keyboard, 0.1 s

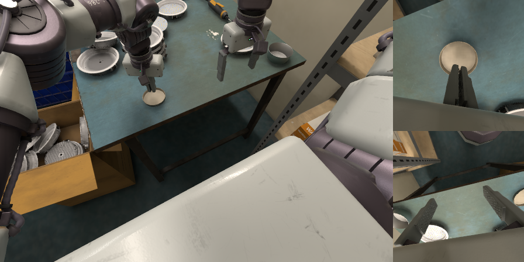R 121 368 417, 0 100 0, -89 0 -46, 104. L -158 474 426, 0 100 -1, -100 0 6, 4. Camera 504, 0 87 48, 100 0 0

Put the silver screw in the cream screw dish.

L> d1 f7 w2 x4
